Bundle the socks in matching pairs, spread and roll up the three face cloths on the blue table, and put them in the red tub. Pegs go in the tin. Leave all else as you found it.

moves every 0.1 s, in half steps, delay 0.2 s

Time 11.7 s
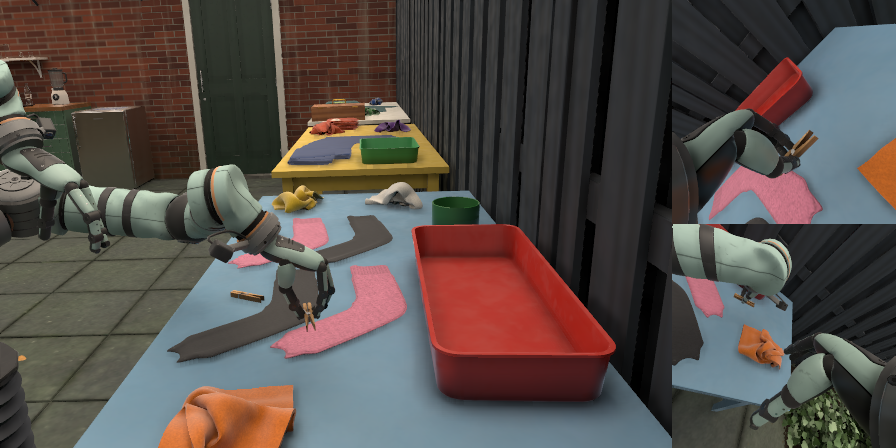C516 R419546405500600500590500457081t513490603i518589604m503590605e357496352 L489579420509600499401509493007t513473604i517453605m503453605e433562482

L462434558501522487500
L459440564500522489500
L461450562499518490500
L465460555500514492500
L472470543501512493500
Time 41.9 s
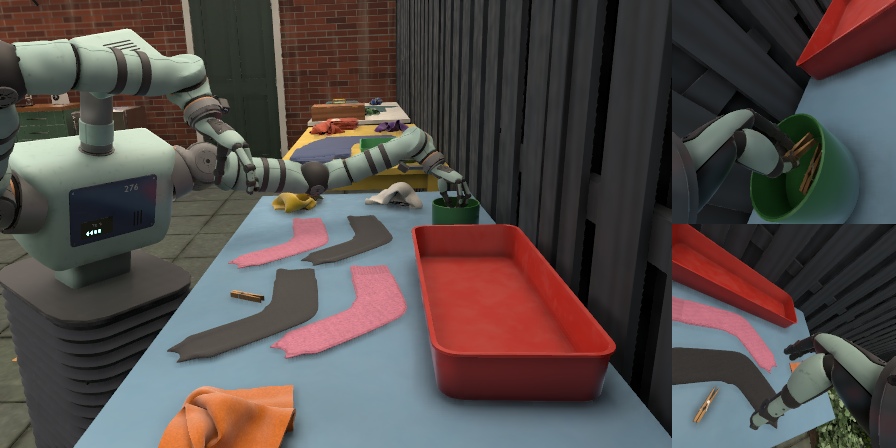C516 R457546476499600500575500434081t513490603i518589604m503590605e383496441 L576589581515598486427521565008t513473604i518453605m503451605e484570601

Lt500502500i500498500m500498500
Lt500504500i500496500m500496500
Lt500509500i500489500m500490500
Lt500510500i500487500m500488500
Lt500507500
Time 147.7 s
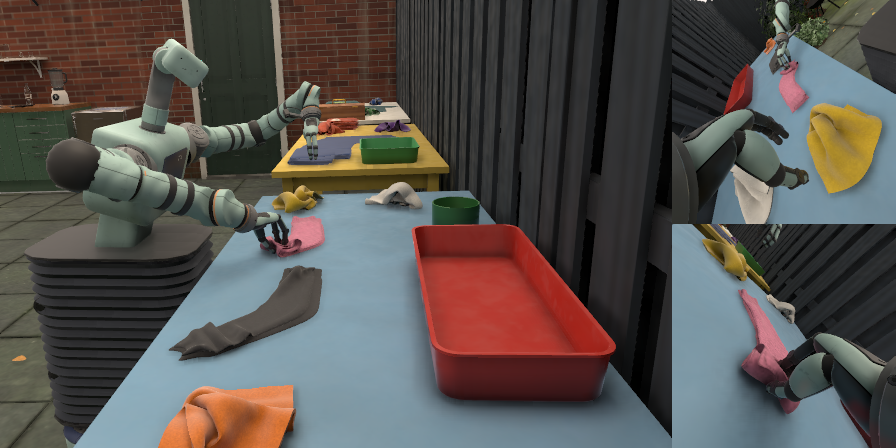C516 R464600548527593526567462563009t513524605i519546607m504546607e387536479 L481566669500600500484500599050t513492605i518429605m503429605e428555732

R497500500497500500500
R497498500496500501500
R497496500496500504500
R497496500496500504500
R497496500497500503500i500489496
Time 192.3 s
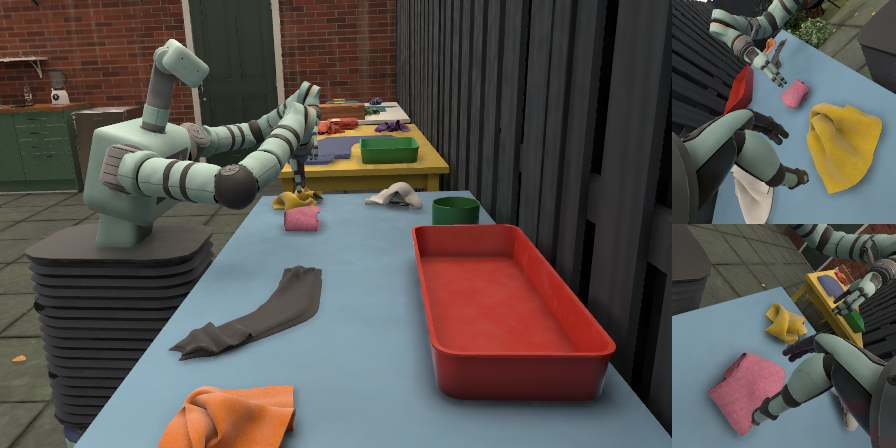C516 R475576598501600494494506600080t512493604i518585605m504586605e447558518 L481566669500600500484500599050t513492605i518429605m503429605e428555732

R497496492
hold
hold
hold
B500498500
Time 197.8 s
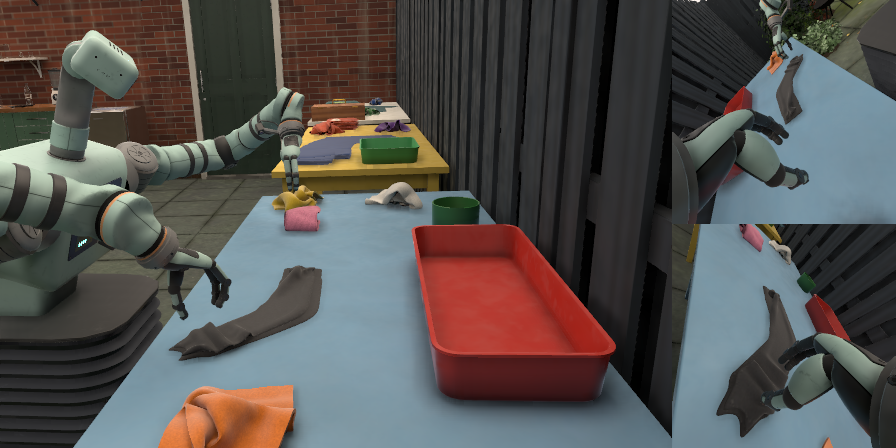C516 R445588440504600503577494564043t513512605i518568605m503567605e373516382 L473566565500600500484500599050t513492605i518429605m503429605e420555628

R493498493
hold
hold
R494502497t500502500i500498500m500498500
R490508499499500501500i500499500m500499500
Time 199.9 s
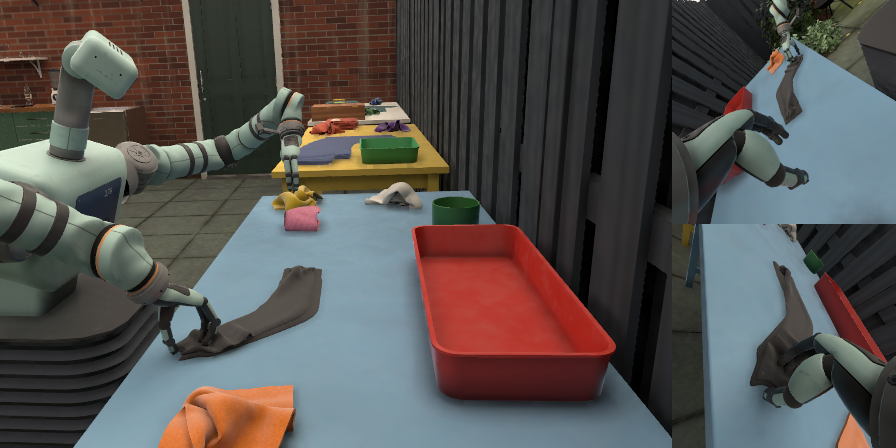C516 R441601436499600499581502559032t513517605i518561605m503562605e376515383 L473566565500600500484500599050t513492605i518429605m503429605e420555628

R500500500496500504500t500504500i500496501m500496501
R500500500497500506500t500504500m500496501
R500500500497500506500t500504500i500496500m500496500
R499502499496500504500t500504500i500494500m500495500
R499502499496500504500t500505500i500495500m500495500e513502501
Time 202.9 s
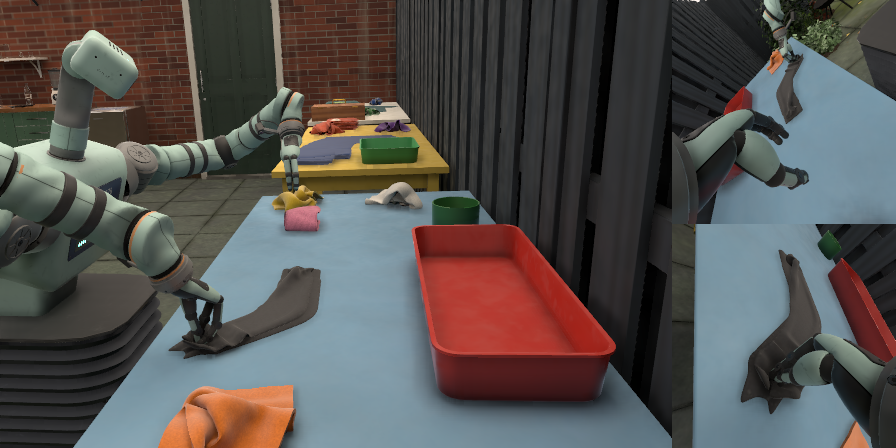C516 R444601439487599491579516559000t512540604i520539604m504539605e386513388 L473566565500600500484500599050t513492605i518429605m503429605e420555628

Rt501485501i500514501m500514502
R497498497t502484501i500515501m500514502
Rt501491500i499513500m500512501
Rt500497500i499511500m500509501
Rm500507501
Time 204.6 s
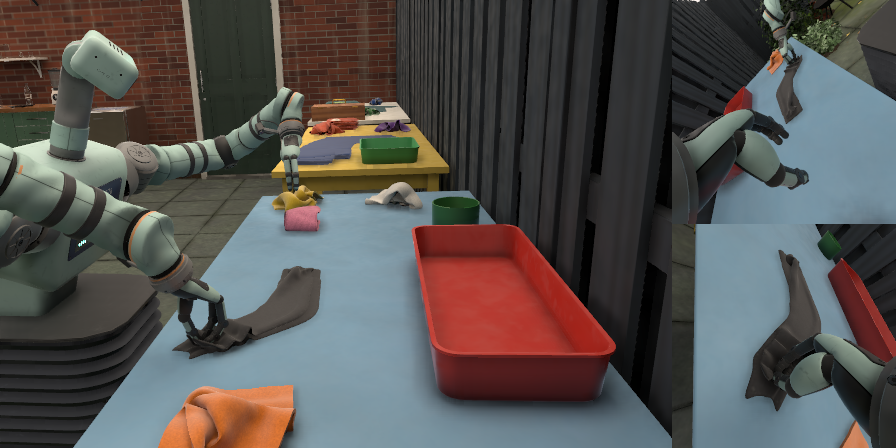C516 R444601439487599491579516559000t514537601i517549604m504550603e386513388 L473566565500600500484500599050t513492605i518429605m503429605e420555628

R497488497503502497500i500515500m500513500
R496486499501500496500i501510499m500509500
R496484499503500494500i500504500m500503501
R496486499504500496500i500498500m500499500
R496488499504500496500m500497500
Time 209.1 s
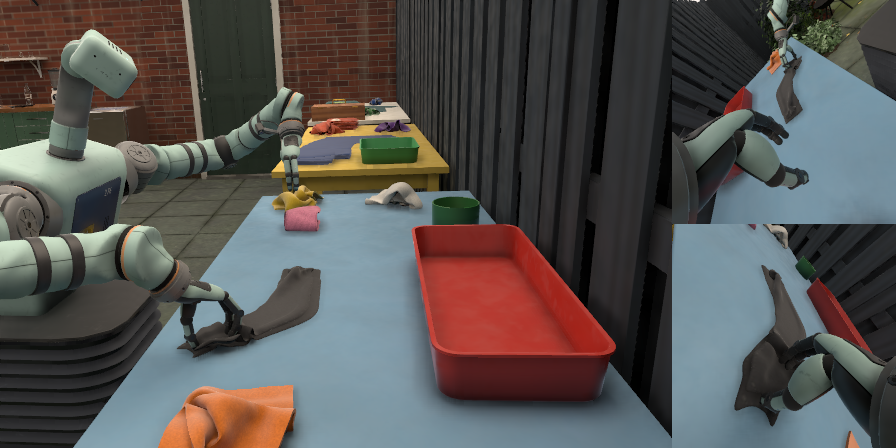C516 R449601441504600503581495559045t513510605i518568605m504568605e378546373 L473566565500600500484500599050t513492605i518429605m503429605e420555627

Rt501519496i500487498m500493499
Rt501515496i500488497m500492499
Rt501510498i499490498m500493500
Rt500507499i499492499m500494500
Rt500505499i500494499m500495500
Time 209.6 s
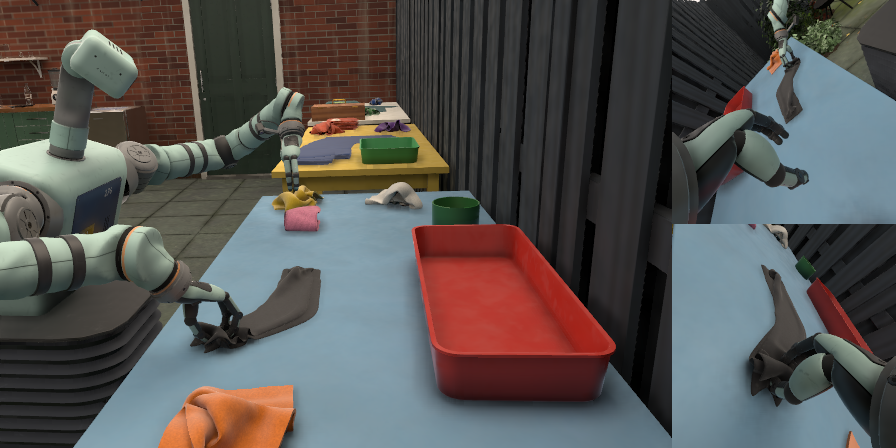C516 R449601441504600504581494559013t514531601i518554603m504559604e378546373 L473566565500600500484500599050t513492605i518429605m503429605e420555628

R496502499t500505499i500494499m500495500
Rt500501500i500497500m500497500
Rt499497502i500500501m500499501
Rt499495502i500501501
Rt500501500i500498500m500498500
Rt501509497i500494498m500495499
Rt501513496i500491498m500494499
Rt501511496i500492498
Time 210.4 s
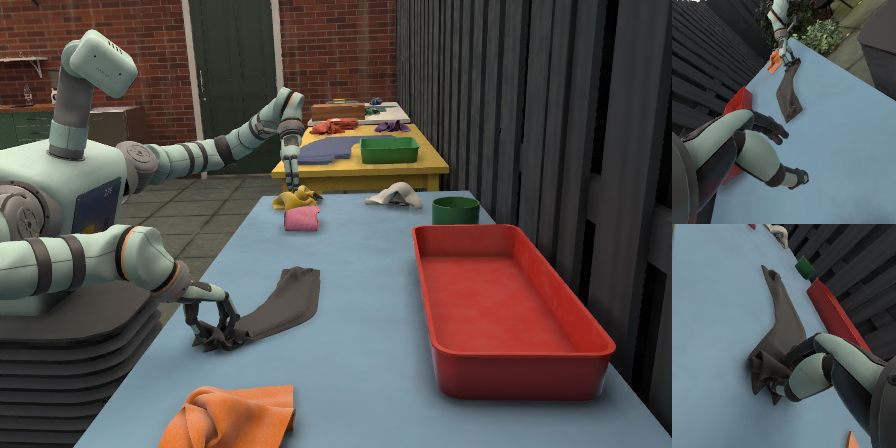C516 R449601441504600504581494559009t513530603i517550604m503553604e378546373 L473566565500600500484500599050t513492605i518429605m503429605e420555627

R494500497t501511495i500491497m500496499
Rt501512495m500495499
R497502497i499491497
Rt501513495
Ri499490497
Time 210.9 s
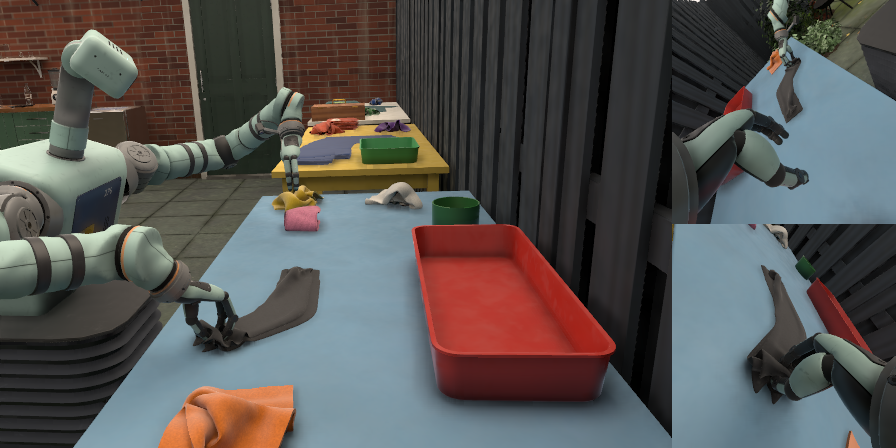C516 R449601441504600504581494559003t514533602i518548604m503549604e378546373 L473566565500600500484500599050t513492605i518429605m503429605e420555628

Rt501514495
Rm501496499
Ri500490496
Rt501515494i500489496m500495498
Rm500495498
R496504499
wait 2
R499496499497500503500
R499494499494500509500
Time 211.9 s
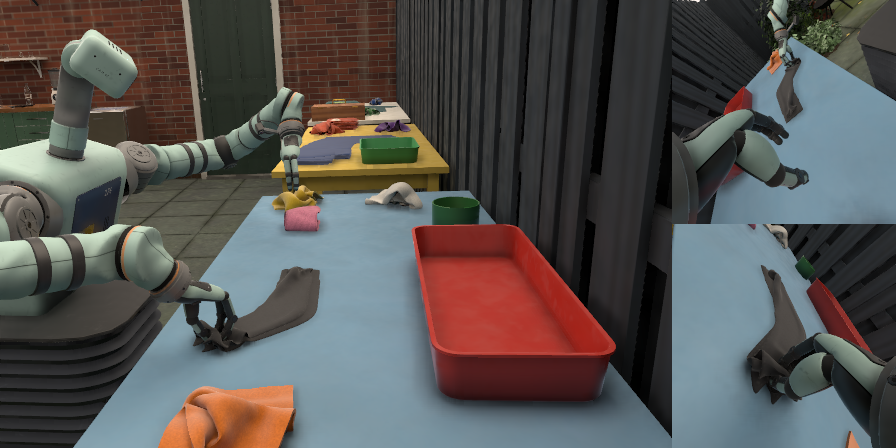C516 R449601441504600504581494559003t514532603i518547605m503548604e378546373 L473566565500600500484500599050t513492605i518429605m503429605e420555627

R500490500490500513500
R503482503486500517500
R504478504485500521500
R507478507482498524500
R511480511480498526500t500516494
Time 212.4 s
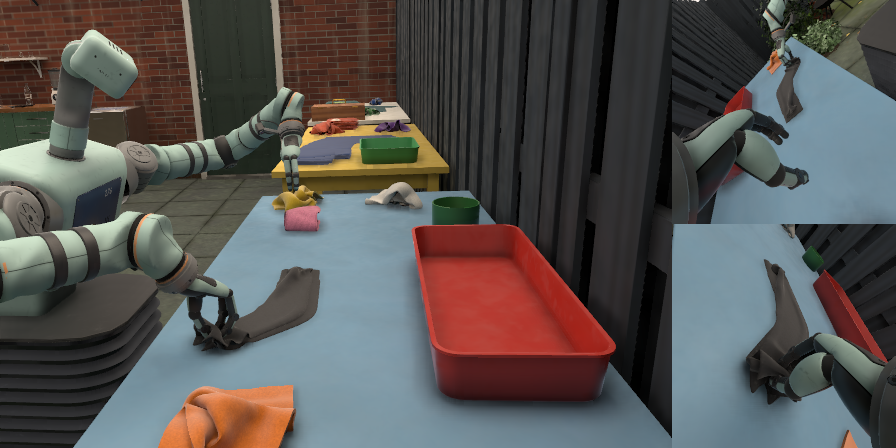C516 R449599441495600496581506559003t514532603i519547605m504547604e384549374 L473566565500600500484500599050t513492605i518429605m503429605e420555628

R513482513479498527500
R516486513479498527500
R517490514480498526500
R517494514480498526500t501517493i498489496m500496499
R518496516480498526500
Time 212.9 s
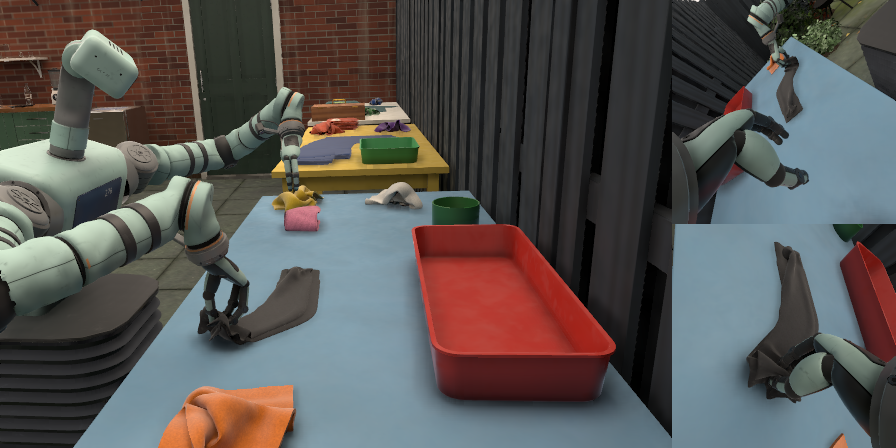C516 R452594443471593478574536556002t514532604i518547605m504547604e404554380 L473566565500600500484500599050t513492605i518429605m503429605e420555628

R517500517479498524500
R517502517479498524500m500496498
R517502517480498526500i500488495
R516504516480498526500
R514506514479498524500t501518493
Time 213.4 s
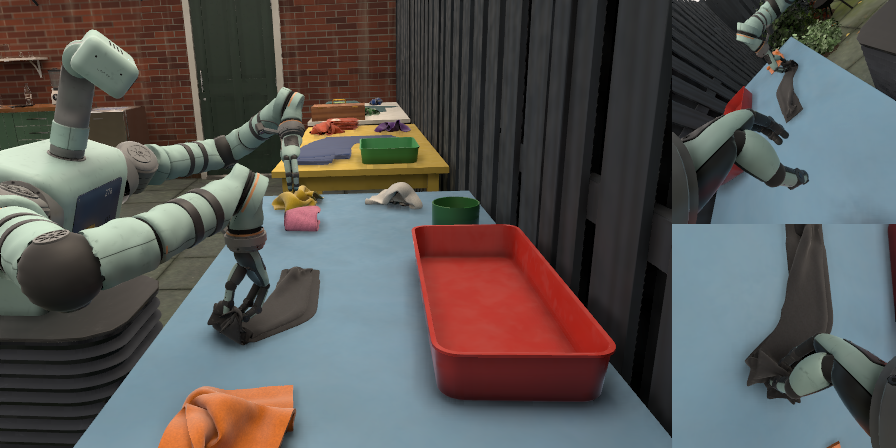C516 R457594447450577461561564548002t514532604i517547605m503546604e422551393 L473566565500600500484500599050t513492605i518429605m503429605e420555628

R511508511480498523500
R510508510483498520500m501496499
R507508507486498517500
R503506506489498511500
R501504504493498507500
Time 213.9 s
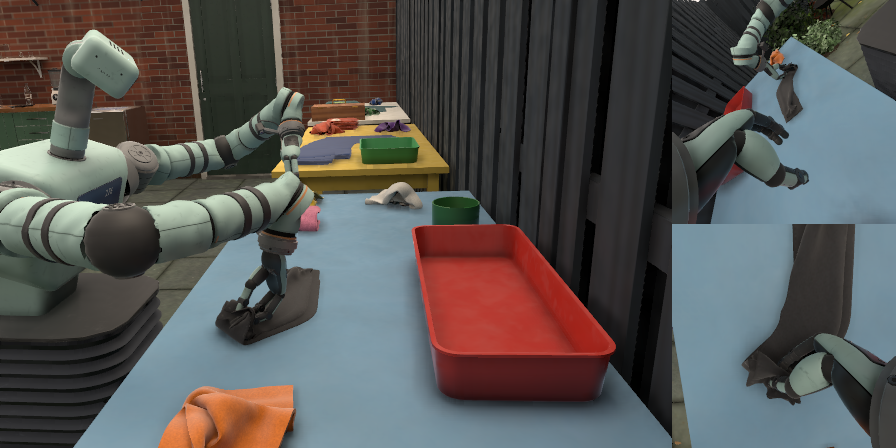C516 R461596450435555448542584535002t514532604i517546605m503546604e434547407 L473566565500600500484500599050t513492605i518429605m503429605e420555628

Rm500496498
hold
R497498497
R497498497500500500500t501519492
R499498499
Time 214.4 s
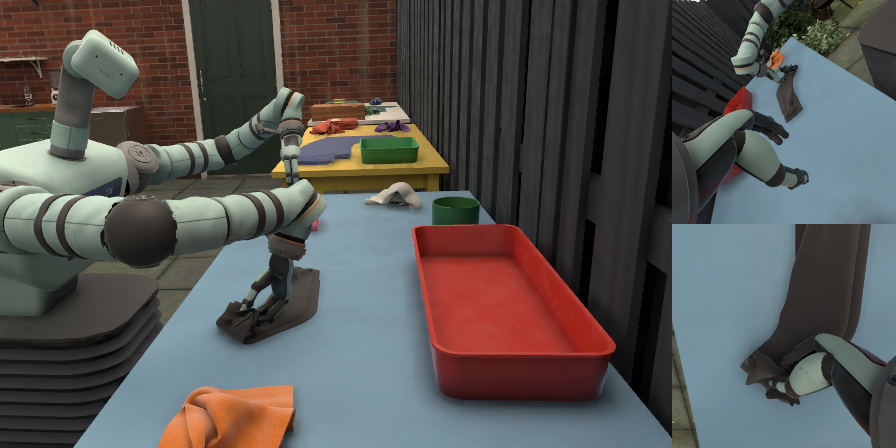C516 R462597451432547444536588530002t514531604i517546605m504545604e437547412 L473566565500600500484500599050t513492605i518429605m503429605e420555628

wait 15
Rt501517493i500490496m500497499
Rt500508497i500497499m500502500
Rt499497499i500506500m500508501
Rt498492500i500509500m500510501
Rt498491500i500509500m500509500
Rm500508501
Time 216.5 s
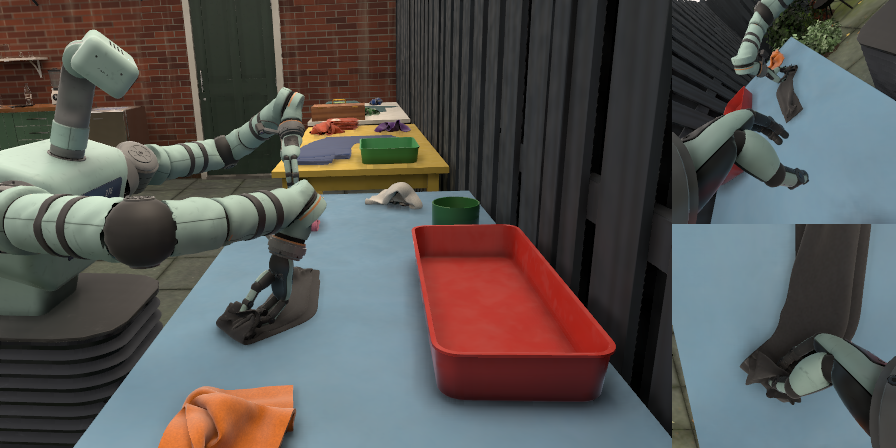C516 R462597451432547444536588530004t514531604i518548605m504548604e437547412 L473566565500600500484500599050t513492605i518429605m503429605e420555628

Rt500497500i500502500m500508501
Rm500509502
hold
Rm499509502
Rm499509502
Rm499510502
hold
R501500501t500501500
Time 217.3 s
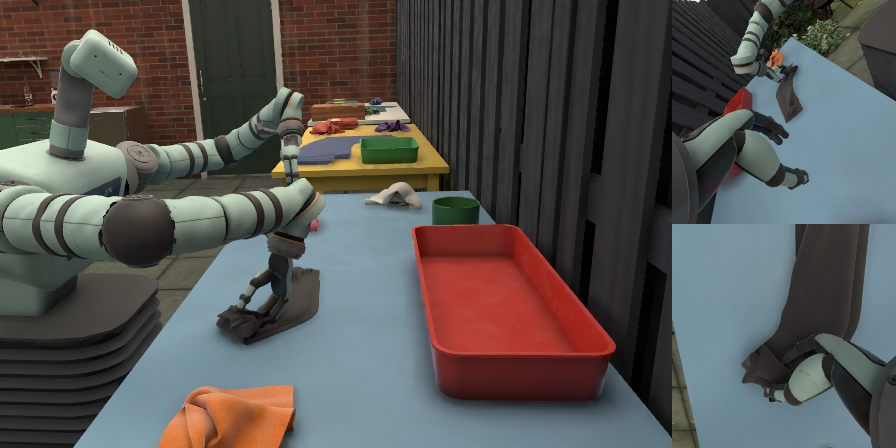C516 R461597451432547444537588530020t513522604i518556605m503554605e437547412 L473566565500600500484500599050t513492605i518429605m503429605e420555628

R509494506500500500500m500510501
R514488511503500497500
R521480515504502496500m500508501
R518474516508502491500t500493500i500506500m500512500
R509472508514500483500t500488500i500511500m500513499
R499472501518498479500t500483500i500516500
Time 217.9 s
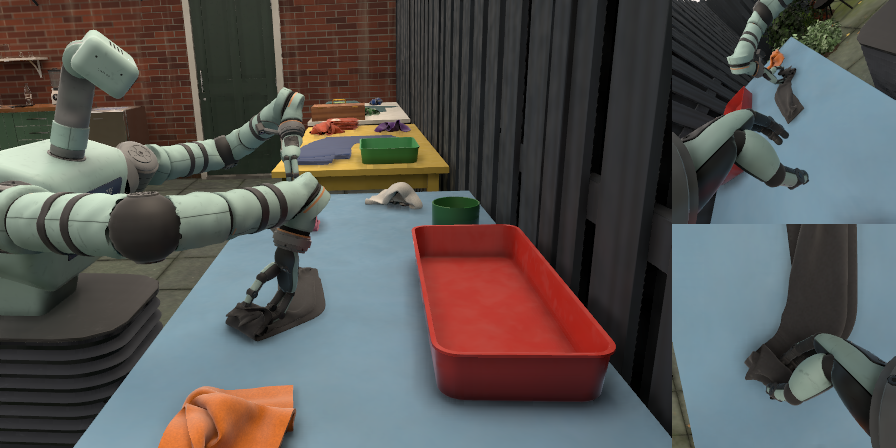C516 R466594454433551446539586532024t513523604i518556605m503563606e438545414 L473566565500600500484500599050t513492605i518429605m503429605e420555628

R494474497521498476500t500486500i500513500
R494478497523500474500
R497482497521500473500
R494484497521498473500
R493488496521500476500
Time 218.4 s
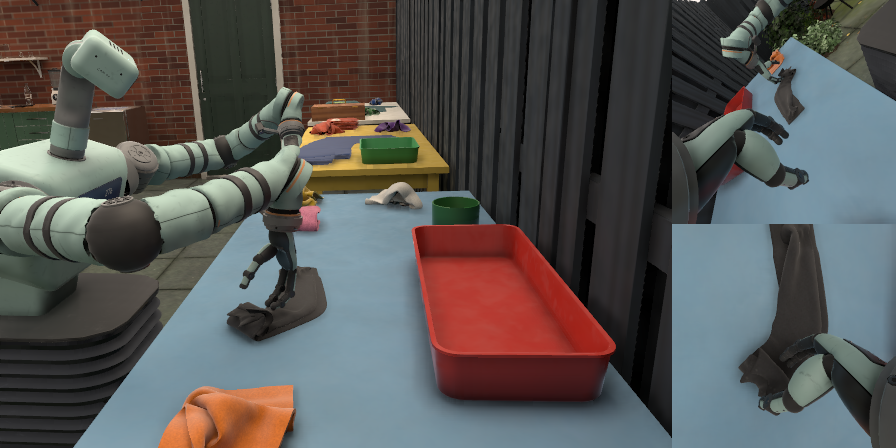C516 R466589455446571455555570546056t513505604i518574605m503575605e433546406 L473566565500600500484500599050t513492605i518429605m503429605e420555628

R493492496521500476500
R490496493523498474500
R486496489523500474500
R482496487523500474500
R479496485523498474500e443532458
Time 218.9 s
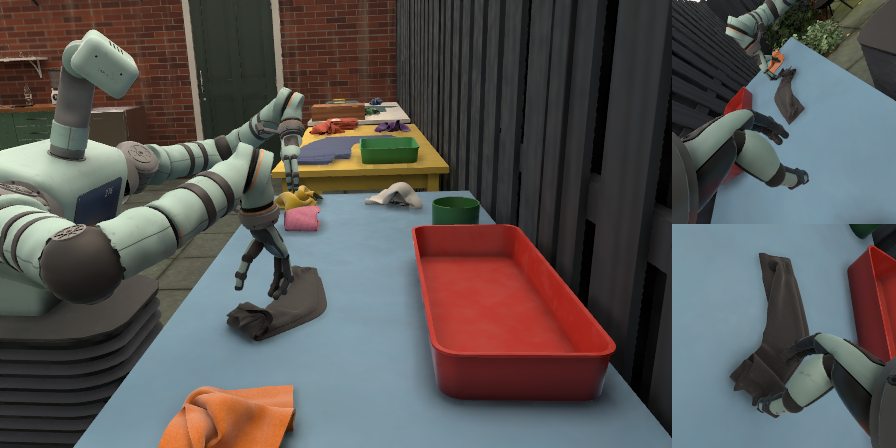C516 R466587455467590472569544558058t513504604i518574605m503575605e423552394 L473566565500600500484500599050t513492605i518429605m503429605e420555628

R477496480523498474500e436532459
R476498479524500476500
R472498477523500477500
R472498477520500477500
R474498480517500480500
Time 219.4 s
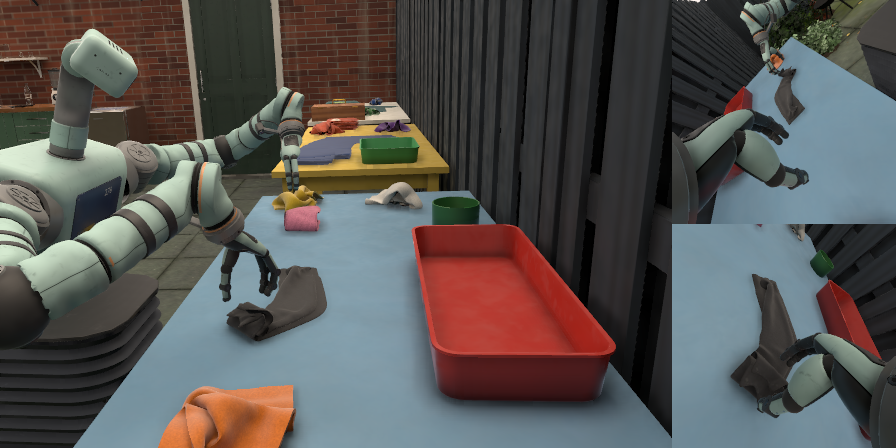C516 R461587451491599493575512565058t513504604i518574605m503575605e406559382 L473566565500600500484500599050t513492605i518429605m503429605e420555628

R479500485513500484500
R484500487508498489500
R490498493507498493500
R494498497
hold
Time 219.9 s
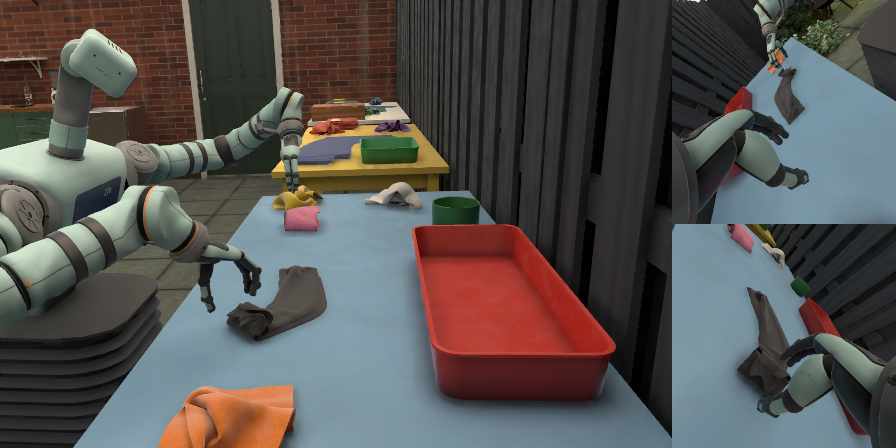C516 R456587447509599507575489565058t513504604i518574605m503575605e387560374 L473566565500600500484500599050t513492605i518429605m503429605e420555628

hold
R504500504
R511504508501500499500
R521510513504498496500
R524514515506496494500
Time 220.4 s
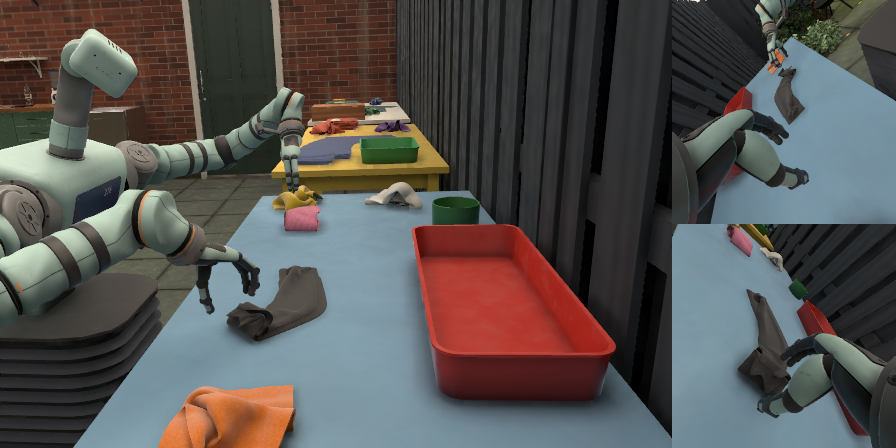C516 R456587447510599509575487565058t513504604i518574605m503575605e386561374 L473566565500600500484500599050t513492605i518429605m503429605e420555628

R520522514506494494500
R516528510506494491500
R509530506
R501530501501500496500
R497524500
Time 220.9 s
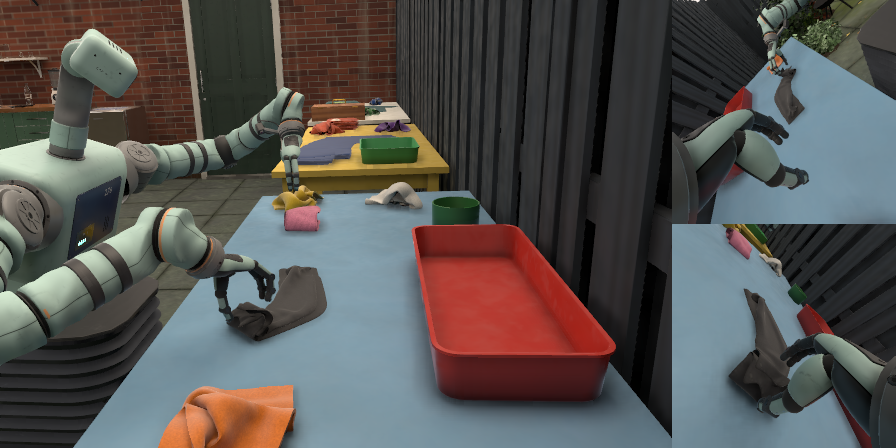C516 R462593451514598514571480568058t513504604i518574605m503575605e390571377 L473566565500600500484500599050t513492605i518429605m503429605e420555628

R497518500501500499500
hold
R497500500
hold
hold
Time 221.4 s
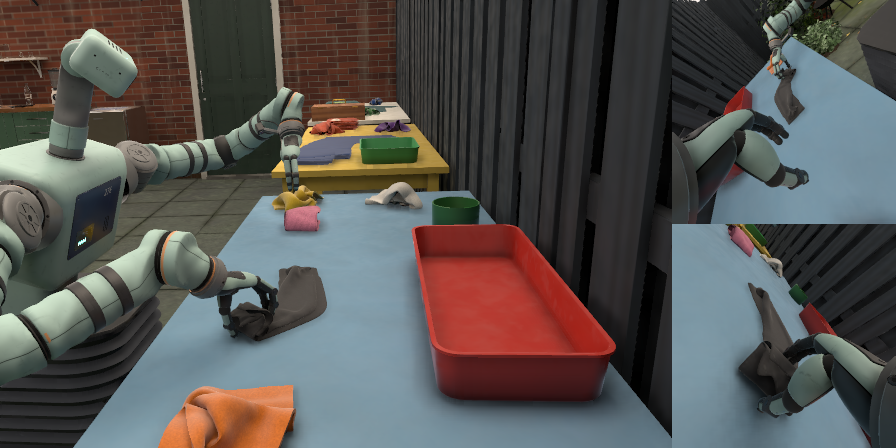C516 R463599451516598516570478567058t513504604i518574605m503575605e388576378 L473566565500600500484500599050t513492605i518429605m503429605e420555628

R500496500t500504500i500496500m500497500
R503496503t500510500i500490500m500492500
R503496503t500513500i500487500m500488500
R501496504t500512500i500487500m500488500
R501496504t500510500i500489500m500488500
R501494504t500508500i500496500m500496500
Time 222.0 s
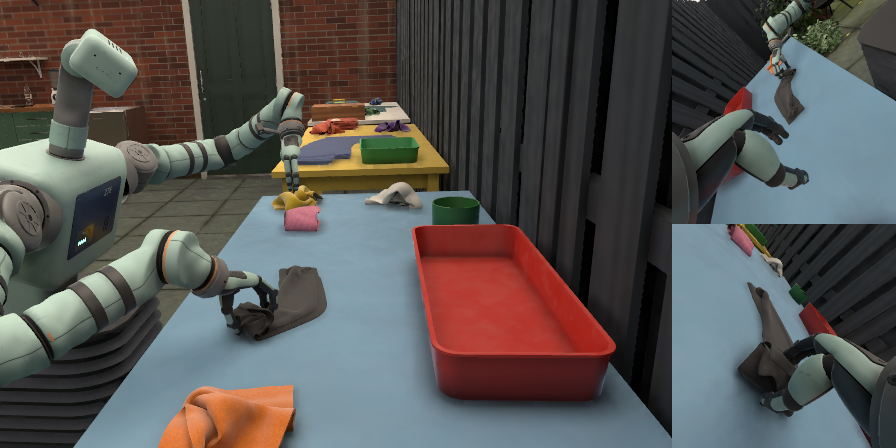C516 R463599451516598515570478567042t513512604i518566605m503568605e389576378 L473566565500600500484500599050t513492605i518429605m503429605e420555628

R501496504t500502500i500496500m500496500
R501496504t500503500i500498500m500496500
R501496504t500501500i500499500m500499500
R503496503t500506499i500496499m500499500
R503496503t500501500i499500500
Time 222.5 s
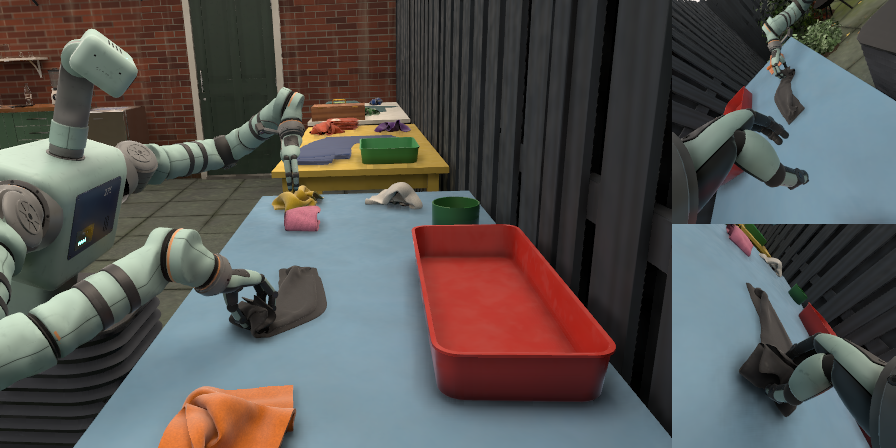C516 R464599453516598515570478567022t513521604i518555605m503557605e391576379 L473566565500600500484500599050t513492605i518429605m503429605e420555628

R500496503t500503499i500498500m500498500
R500496503t500499500i500501500
R501496504t500502500i500499500m500499500
R501496504t500499500i500501500
R503494503
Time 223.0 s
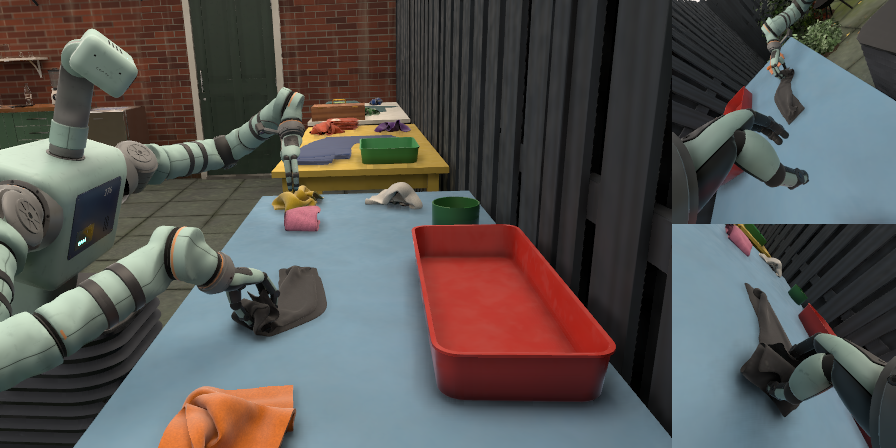C516 R465598453516598515570478568017t513525604i518553605m503555605e392577380 L473566565500600500484500599050t513492605i518429605m503429605e420555628

Rt500499500
hold
R497498500
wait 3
Rt500504500i500496500m500496500
hold
Ri500496500m500495500
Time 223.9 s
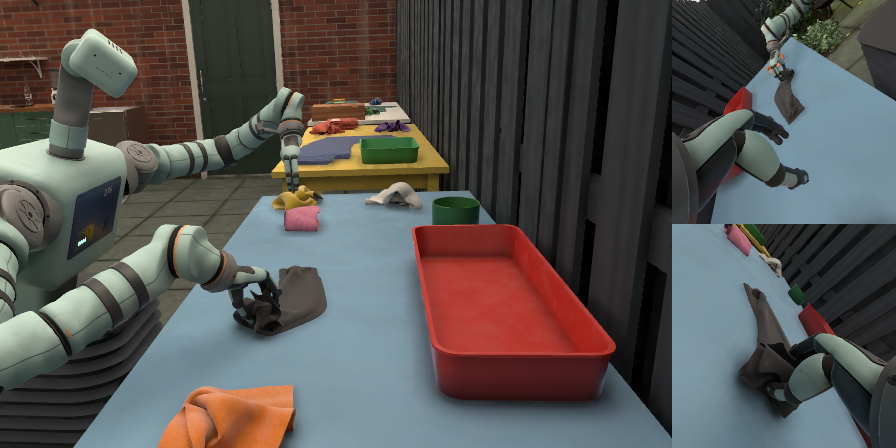C516 R466598454516598515570478567018t513524604i518554605m503554605e393577380 L473566565500600500484500599050t513492605i518429605m503429605e420555628

Rt500504500i500496500m500495500
Ri500496500m500495500
Rt500504500i500496500m500495500
Rt500504500i500495500m500495500
Rt500505500i500495500m500495500
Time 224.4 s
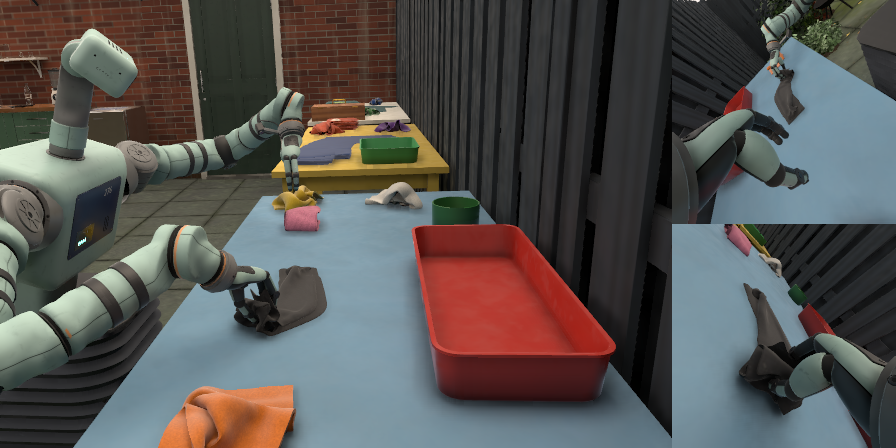C516 R466598454516598515570478567007t513528604i518549605m503547605e393577380 L473566565500600500484500599050t513492605i518429605m503429605e420555628

Rt500507500i500494500m500494500
Rt500503499i500493498m500493499
Ri500492498
Rt501510498i499495499m501496498
Rt501516496i499494498m501496497
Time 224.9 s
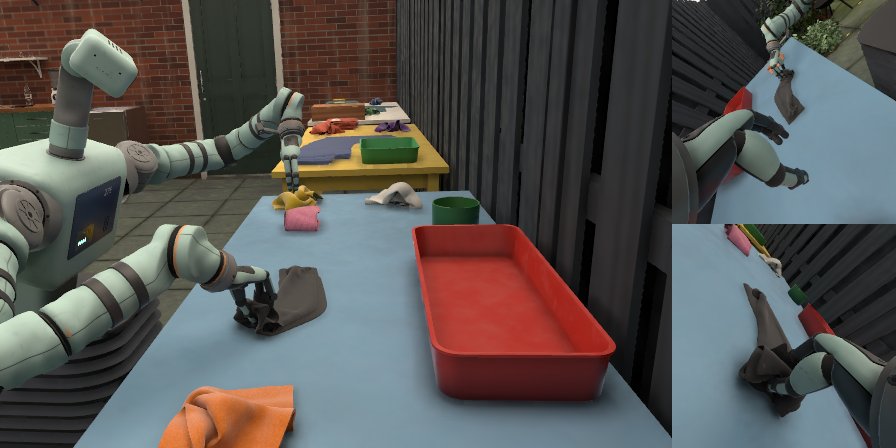C516 R466598454516598515570478567005t512526606i518544606m502543607e393577380 L473566565500600500484500599050t513492605i518429605m503429605e420555628

Rt501517495i499493497m501496497
Rt501517495m501494497
hold
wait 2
R499494501497498503500
R500490503494496506500
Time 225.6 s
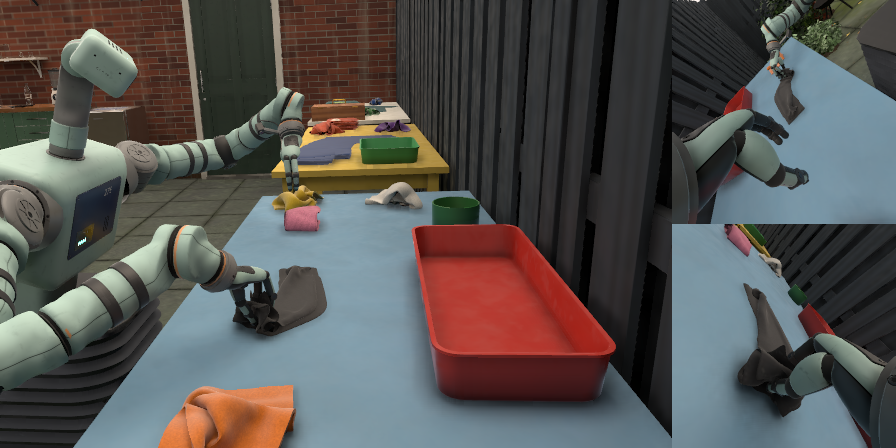C516 R466598454516598515570478567004t512526606i518542605m503543607e393577380 L473566565500600500484500599050t513492605i518429605m503429605e420555628

R503486503489494509500
R503484506486492511500
R504480507484490516500
R506480508482488518500
R507482513479488518500
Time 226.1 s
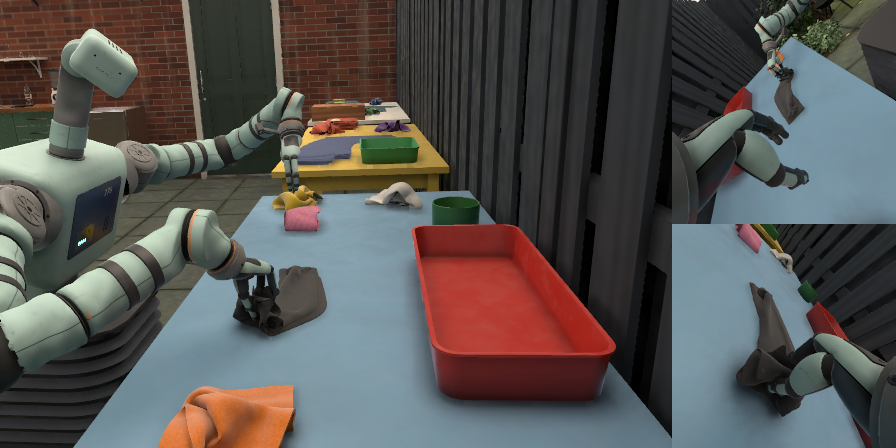C516 R467596455507599507568490573004t512526606i518542605m503543607e399572381 L473566565500600500484500599050t513492605i518429605m503429605e420555628

R507484513477488517500
R509484514477488517500
R511484517476488516500
R511488520476486516500
R511490520476486516500
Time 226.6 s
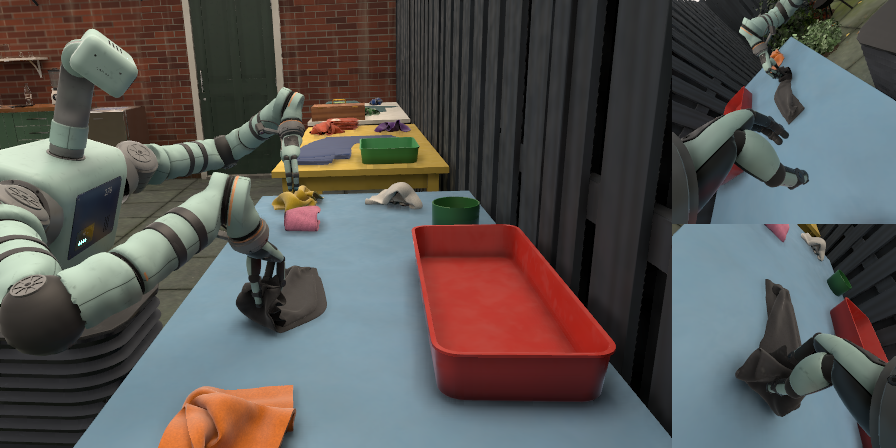C516 R469592458489598484557520580003t513526606i518541605m503542606e418562390 L473566565500600500484500599050t513492605i518429605m503429605e420555628

R510490518476488516500
R509492520476488516500
R507496518476488513500
R507498518475488511500
R507500518473488510500i499495498
